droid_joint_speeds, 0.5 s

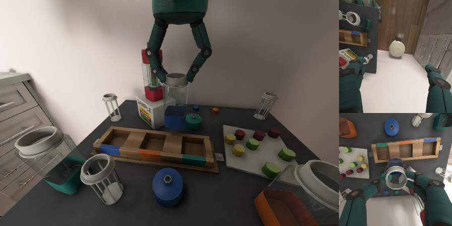R joints 96 32 -69 89 91 -94 -6, 448 5 192, 0 0 -100, 12 99 0, 39, tips 0 -28 145, 12 28 146, -12 28 146. L joints 88 89 -59 92 104 -104 -64, 439 421 317, 1 0 -100, -1 100 0, 126, tips 0 75 145, 12 -74 147, -12 -74 147. Torso joints 480. Base. Head 4 33. Camera 197 5 255, 84 5 -55, 6 -100 0

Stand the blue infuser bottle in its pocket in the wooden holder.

[0.18, -0.62, 0.00, -0.47, -0.04, 0.00, 0.13, 0.81, 0.000, 0.000, 0.000, 0.000, 0.000, 0.000, 0.000, 0.000, 0.000, 0.00, 0.00, 0.00, 0.00, 0.00, 0.00, 0.00, 0.00, 0.000, 0.000, 0.000, 0.000, 0.000, 0.000, 0.000, 0.000, 0.000, 0.000, 0.000, 0.000, 0.000, 0.00, 0.00]
